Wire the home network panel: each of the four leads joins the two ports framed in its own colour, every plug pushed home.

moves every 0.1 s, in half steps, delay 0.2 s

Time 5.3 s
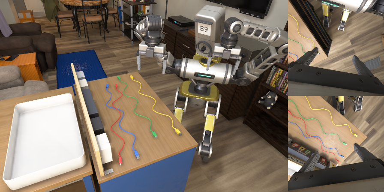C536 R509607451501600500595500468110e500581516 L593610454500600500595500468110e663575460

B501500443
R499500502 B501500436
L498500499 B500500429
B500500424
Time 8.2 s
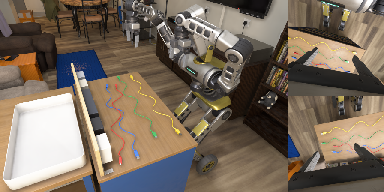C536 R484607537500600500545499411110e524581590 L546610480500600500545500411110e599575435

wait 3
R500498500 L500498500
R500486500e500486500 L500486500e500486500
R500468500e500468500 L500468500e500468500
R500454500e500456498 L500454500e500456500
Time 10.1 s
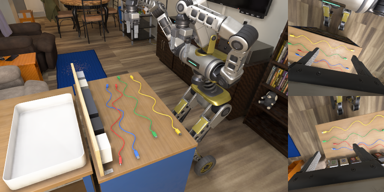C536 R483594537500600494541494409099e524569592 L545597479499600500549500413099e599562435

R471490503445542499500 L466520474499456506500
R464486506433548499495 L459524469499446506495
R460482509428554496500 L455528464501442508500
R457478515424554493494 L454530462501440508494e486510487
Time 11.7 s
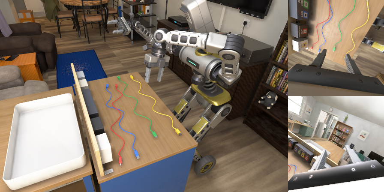C536 R447590559428484433449447568060e530644632 L511623446485597482580523555060e586569429

R455554523435524463495e473602434 L470532460498452514495
R455570515432524456500e467610409 L467536456497448516500e477518494
R454586506428524447494 L465538453495444517494e471524491
R453602490427524441500 L464542449495440519500e468532484
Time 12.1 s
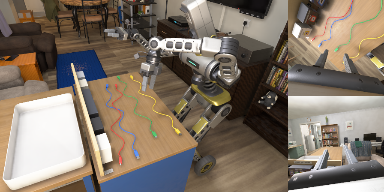C536 R438602564413480456455500589049e526665619 L505629438483595475552530580049e582573429

R460610475429522439495 L466542448494440521495e469530489
R470610460439518439500 L470540452495446519500e473532489
R478604450447514440500e477524407 L473536457495452519500e475530490
R489602435454514437500e475492469 L475536455494452521500e475532490
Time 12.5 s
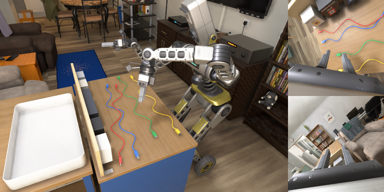C536 R429625559403504475482559579038e520681592 L497638427483592464510538592038e575579426

R499612421459514430500e467474490 L472540451494448525500e474538487
R514616409467514423500e458464487 L470542448493446527500e471540493
R530614396477512421497e448452481 L471544446493446529497e471546493
R548606399492514419497e441440476 L471546444491446531497e470544495
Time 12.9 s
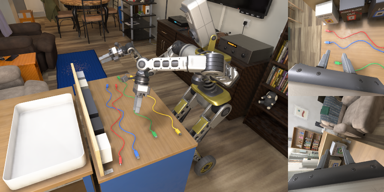C536 R429648541414545477525578557038e513677585 L491647416484587453468540586038e569587424

R563600407510516420500e440432457 L473546447490446533500e470546497
R565580428524516433500e446434448 L474542451491454531500e474546498
R556552459532516455500e459446452 L480532460491464527500e482536499
R544530479533514471500e472456461 L485524471492472523500
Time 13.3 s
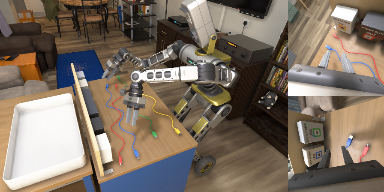C536 R441669522448585489569549554035e501664578 L485657405485580442431533564035e563597423

R539522484532512477500e474450465 L486522475495476519500
R537518488534512481500e469426478 L488524474495478519500
R529510499537516488500e468402486 L489522472495480519500e490530496
R525504510539518495500e473394481 L488520476495480519500e491536494
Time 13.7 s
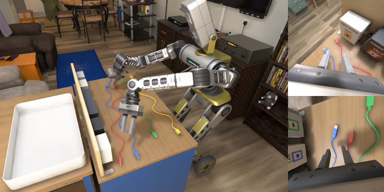C536 R450674518464592517581521555035e495652570 L482662399485574435415524547035e560602424

R522502512541518497500e482398464 L488524476495480519500
R522496512542518501500e492406452 L488524474492480521500
R522488516546520506500 L487524471492478523500
R517484517545520510500e510420429 L486524475494480521500
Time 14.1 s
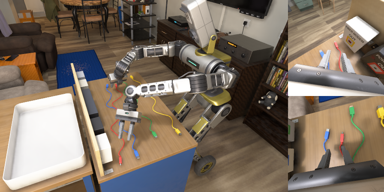C536 R455674520470582548588504547035e491630563 L480667393484569429406512533035e557609424

R510484514533516510500e514436444 L489518480495484517500
R507488509521510508500e512462464 L494510487496490511500
R503496505510504504500
hold
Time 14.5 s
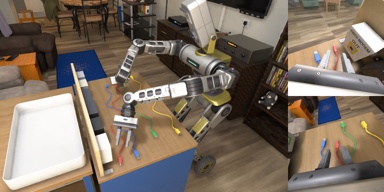C536 R457671523472565571593500537035e493617551 L478671389485564425402501521035e555614426

L500500500
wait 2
R498510510e499494504 L500508490500498500497
R495520519e501486508 L498518477500496500492
R489528529e500484510 L496532467500494500500
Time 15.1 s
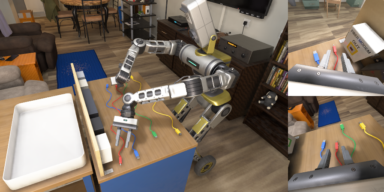C536 R457671523472564571593500536035e493616551 L477671388485564425402500520032e554615426

R486534534e497494516 L497538461500492500500
R489534531 L496534465500494500500
R492528523 L496528475500496500500
R496520513 L498520486
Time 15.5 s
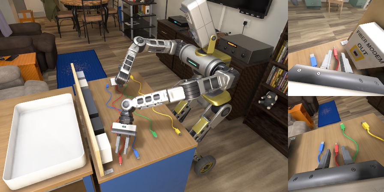C536 R455678530472564571593500536035e492615554 L477678381489564424401500515027e552623428

R497514508 L499514492
R499506504 L499506494
hold
hold
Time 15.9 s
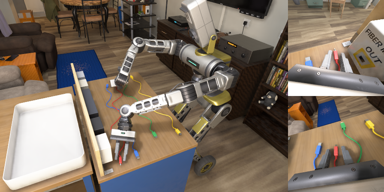C536 R454682532472564571593500536035e492617555 L476682378489564424401500514027e551626430

R500498500500500500465 L500500500500500500473
hold
R500500500
hold
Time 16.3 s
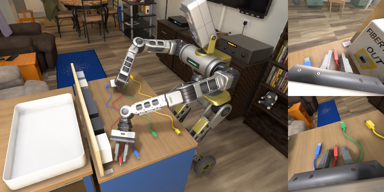C536 R454682533472564571593500536017e492617555 L476682377489564424401500514011e551626430

hold
hold
R499494496500496500500 L502494502
R497484491500490500500 L501486504500504500500
R491466480500476500500 L500472510500512500500
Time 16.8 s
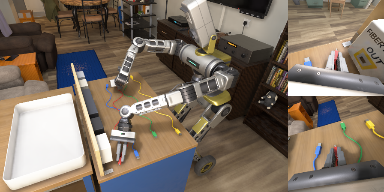C536 R454682533472564571593500537010e492616555 L476682378489564424401500514011e551626429

R485452467500460500500 L496458522500524502500
R480444452500442500500 L490446533502536500500e540442454
R480444442500432500500 L485442542502546500500
R477454431500428500500 L483448554500552500500
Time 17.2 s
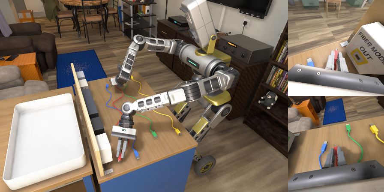C536 R452674527457564563582500557010e493609557 L476675381479564426404500527011e557616422

R477466423500426500500 L483460564500554500500
R476482413500424500500e506478513 L483478574500554500500
R477494407500426500500 L484494582500554500500
R478502403500426500500 L485502587500554500500
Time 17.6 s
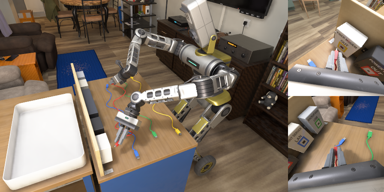C536 R447665512430564532541500591010e495602561 L472665393453564439421500561011e567607415

R480504401498426500500 L483506584500550500500
R481506408498430500500 L482506570502542500500
R478508417500440500500e496512501 L479508551502532500500e498500502
R472512436500458500500e496514489 L476510522500520500500
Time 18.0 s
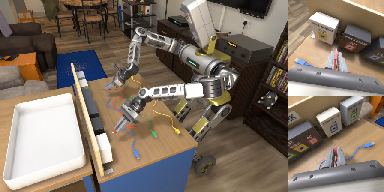C536 R443665491424564491487500599010e494604563 L469665411434564461449500586011e570606412

R469512456498474500500e496516485 L473510502
R472512475 L477510494
R480508488 L485506493
R490504496500500500500
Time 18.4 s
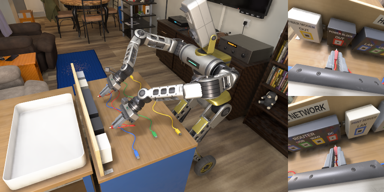C536 R437667478430564470460500592010e493607560 L464667415430564469460500592011e567608414

L498500500
hold
hold
R494500497 L494500497
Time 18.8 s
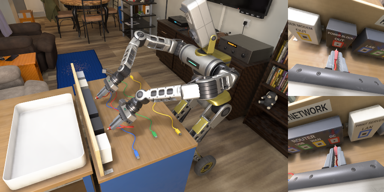C536 R435668477430564469460500592010e493608559 L462668415430564469460500592011e567608414

R489500492 L487500494
R487500492 L483502493
R487498494 L485502493
R487498494 L487500496
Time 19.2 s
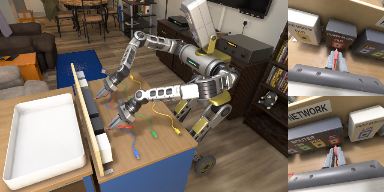C536 R433668477430564470460500592010e493608558 L460668414430564469460500592011e565609415

R487500494 L489500494
R487500494 L487500494
R485500493 L485500493
R481500493 L481498493
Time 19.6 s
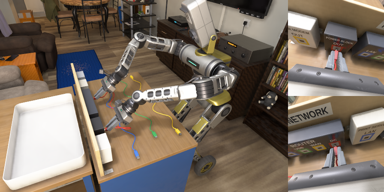C536 R431668475430564470460500592010e493609556 L458668413430564469460500592011e563610417

R479500492 L477498490
R477500490 L475500490
R477500492 L477500490
L477500490
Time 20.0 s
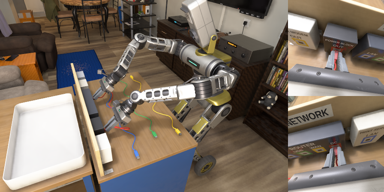C536 R429668474430565470460500592010e493611554 L456668412431565469460500591011e562612418

R479500492 L479500490
R489500496 L489500494
R496500499 L496500499
R498500500 L498500500
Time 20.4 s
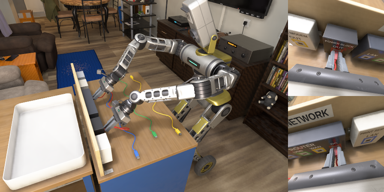C536 R429668474431566470460500592010e493611555 L456668412431565469460500592011e562612418

hold
hold
R500500500500500500500 L500500500500500500500
hold
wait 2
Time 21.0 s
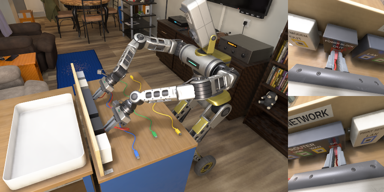C536 R429668474430565470460500592010e493610555 L456668412430565469460500592011e562611417

R500500500500500500525 L500500500500500500525
hold
hold
hold
hold
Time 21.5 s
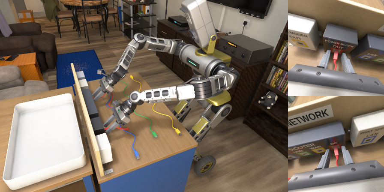C536 R429668474430565470460500592035e493610555 L456668412430565469460500592036e562611417

R504494503 L504494501
R507484505500504500500 L508484501500498500500
R518472513500516502500 L519474505500488500500
R531466522500530500500 L531470507500476500500
R538472539500548500500 L544472504500458500500
R537482557500564500500 L557480498500444500500
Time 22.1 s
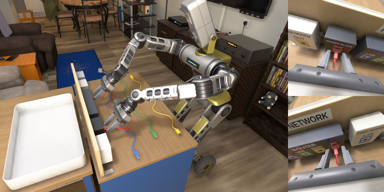C536 R432664477427564475468500595035e494606556 L459664413432565465454500589036e564607417

R530496574500572500500e511484469 L565492489500436500500
R526504586500576500500 L571500476500432500500
R521510593500576500500 L574508470500432500500e484492522
R519514592500576500500 L574512468500432500500
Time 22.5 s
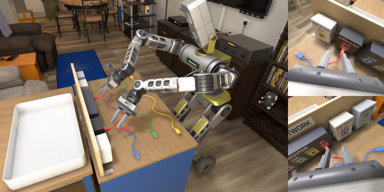C536 R439661490424564510514500599035e496603551 L471661411451564441422500563036e562603420

R513522588500576498500 L563520464500432498500
R507530578500574498500 L551530460500432498500
R500534573502572500500 L539536460500434498500
R497534566502568500500 L529536460500438498500
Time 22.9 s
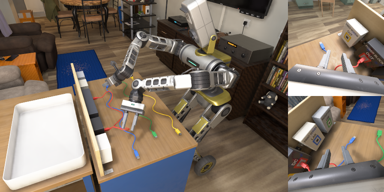C536 R442664509441565549564500577035e496608547 L486664404486565425402499518036e558606425

R498528548500554500500 L520530469500452500500
R499518532500536500500 L514520480498468500500
R501508516500518500500 L508508489498482500500
hold
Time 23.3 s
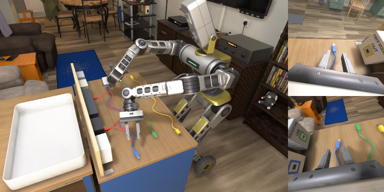C536 R442671521469564570591500541035e496617542 L491671397517565426403500478036e551616431

hold
hold
hold
hold
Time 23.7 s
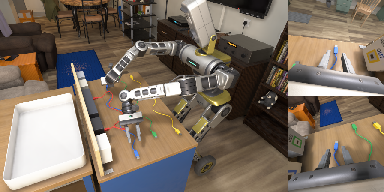C536 R442671522472564571593500537035e496618542 L492671396521564426404500473036e550617432

R498500500 L498500498
hold
R498500500
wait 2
R497510508 L501508492
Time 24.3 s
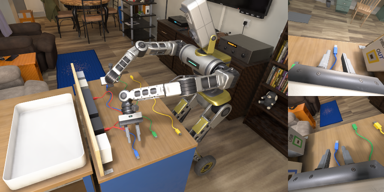C536 R442671522472564571593500537035e496618542 L492671396521564426404500473036e550617432

R493520517 L505520483
R489532529 L509532471
R486536534 L510536467
R487534530 L507534471
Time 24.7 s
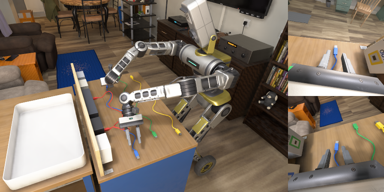C536 R440675525472564571593500537035e495619544 L493675392521564426404500473036e551620431

R490528521 L504526478
R496518513 L504518487
R497512508 L503512492
L501506496
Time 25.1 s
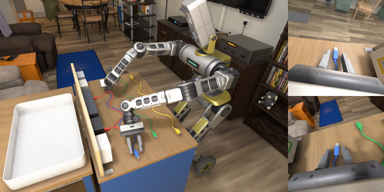C536 R438681531472564571593500537035e493622547 L494681387521564426404500473036e551623429

R500502500
hold
R500500502500500500464 L500500500500502500464
hold
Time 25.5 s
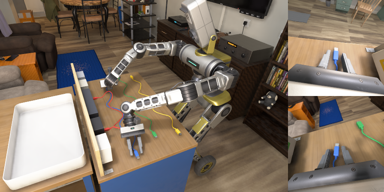C536 R438682531472564571593500537035e493622547 L494682387521564426404500473036e551624429

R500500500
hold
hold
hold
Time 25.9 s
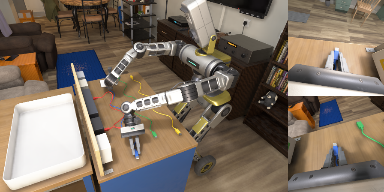C536 R438682531472564571593500537014e493622547 L494682387520564426404500474014e552624429

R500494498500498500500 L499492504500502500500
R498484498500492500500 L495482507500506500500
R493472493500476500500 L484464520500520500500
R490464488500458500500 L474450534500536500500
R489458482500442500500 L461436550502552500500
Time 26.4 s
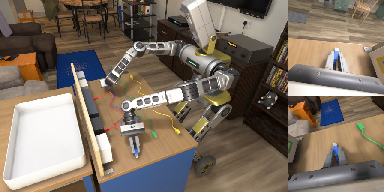C536 R437679530466564569590500544014e493619550 L493678389515564425402500480014e553620427

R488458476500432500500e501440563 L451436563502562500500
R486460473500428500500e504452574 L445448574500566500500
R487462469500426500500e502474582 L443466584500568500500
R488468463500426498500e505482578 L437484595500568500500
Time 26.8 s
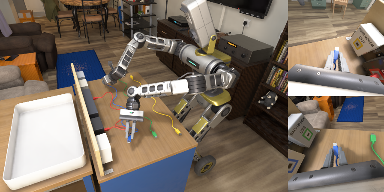C536 R435670525438564545559500581014e493608563 L483665402482564426403500523014e558607424

R489476456500426500500e507486564 L436498601500568500500
R489492445500426500500e509494556 L435508605500568500500
R490502441500426500500e506504548 L435512605502566500500e492502511
R488506441500432500500e504510537 L437512595502562500500e488506512
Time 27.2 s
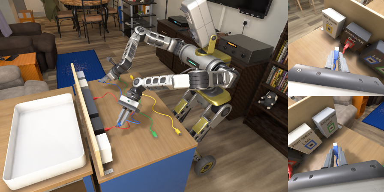C536 R432665516424564506508500600014e494605578 L469664423448564443426500568014e559604424

R485508447498440500500e500512522 L442510579500554500500
R477510457498458500500 L449512548500536500500
R473512469500474500500 L458512519502518502500
R475510479500488500500 L469512501
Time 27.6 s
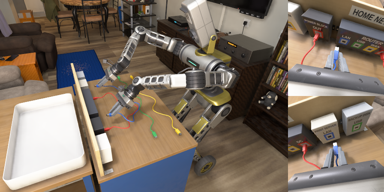C536 R429666505428564473465500594014e494607583 L457666440431565467457501590014e556606427

R482506489 L481508495500502500500
R490504496
L498500498
hold
